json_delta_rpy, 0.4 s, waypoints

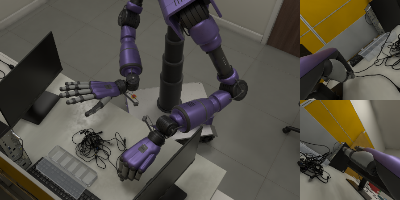R 634 400 829, 76 24 -60, 57 19 80, 86, tips 120 154 151, 60 256 163, 10 275 171, -40 259 163, -86 215 146. L 447 822 806, 35 24 -91, -74 -52 -42, 0, tips 26 -75 218, 28 -95 220, 11 -79 109, -18 -76 97, -39 -74 88. Camera 471 1529 2286, -12 -62 -78, -98 17 2

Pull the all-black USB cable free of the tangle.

{"right": {"position": {"x": -0.1, "y": 0.2, "z": 0.0}, "thumb": {"thumb_x": 0.3, "thumb_y": 0.3, "thumb_z": 0.2}, "index": {"index_x": 0.1, "index_y": -0.1, "index_z": -0.4}, "middle": {"middle_x": -0.3, "middle_y": -0.4, "middle_z": 0.1}, "ring": {"ring_x": 0.0, "ring_y": -0.4, "ring_z": 0.3}, "little": {"little_x": -0.3, "little_y": 3.1, "little_z": -4.7}}, "left": {"position": {"x": -0.1, "y": 0.0, "z": 0.0}, "grip": 0.04, "thumb": {"thumb_x": 0.9, "thumb_y": 19.5, "thumb_z": -0.4}, "index": {"index_x": -1.9, "index_y": -16.1, "index_z": 0.4}, "middle": {"middle_x": -0.9, "middle_y": 2.8, "middle_z": 19.6}, "ring": {"ring_x": 0.2, "ring_y": 5.0, "ring_z": 17.2}, "little": {"little_x": 2.2, "little_y": 5.6, "little_z": 15.4}}}
